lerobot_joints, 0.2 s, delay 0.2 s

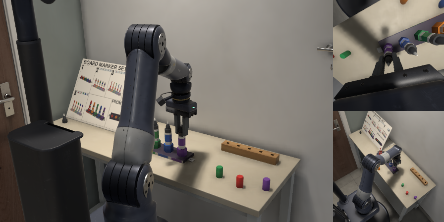R joints -16 31 82 0 67 22, 500 130 109, -1 0 -100, 10 99 -1, 24. Torso joints 454. Base. Camera -554 -592 693, 75 56 -37, 59 -81 -3
{"j1.pos": -16.4, "j2.pos": 31.4, "j3.pos": 82.4, "j4.pos": -0.1, "j5.pos": 66.6, "j6.pos": 22.4, "grip.pos": 22, "t1.pos": 454.5, "forward.pos": 0.0, "left.pos": 0.0, "turn_left.pos": 0.0}

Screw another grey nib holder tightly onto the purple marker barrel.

{"j1.pos": -16.5, "j2.pos": 31.4, "j3.pos": 82.5, "j4.pos": -0.1, "j5.pos": 66.3, "j6.pos": 73.2, "grip.pos": 0, "t1.pos": 454.4, "forward.pos": 0.0, "left.pos": -0.1, "turn_left.pos": 0.0}
